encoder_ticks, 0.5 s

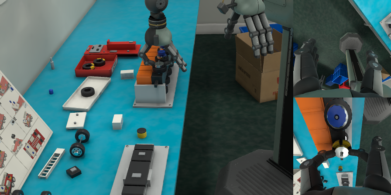R joints 114 25 -118 109 -66 14 30, 494 -114 131, 1 0 -100, -79 62 -1, 29, tips 0 -25 128, 23 84 143, 0 22 129, -23 88 141. L joints -27 137 50 124 -74 40 -109, 420 243 318, 0 0 -100, 0 -100 0, 126, tips 0 76 145, 23 -74 147, 0 -74 147, -23 -74 147. Torso joints 686. Base. Camera 1194 1143 808, -40 -78 -49, -87 49 -7
3347,2335,702,3294,1295,2206,2389,29,0,-25,128,23,84,143,0,22,129,-23,88,141,1739,3605,2621,3458,1208,2498,805,126,0,76,145,23,-74,147,0,-74,147,-23,-74,147,686,0,0,2048

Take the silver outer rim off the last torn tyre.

3357,2337,709,3297,1286,2217,2390,14,0,-16,125,23,89,140,0,9,124,-23,87,141,1740,3605,2622,3458,1208,2498,806,126,0,76,145,23,-74,147,0,-74,147,-23,-74,147,686,0,0,2048
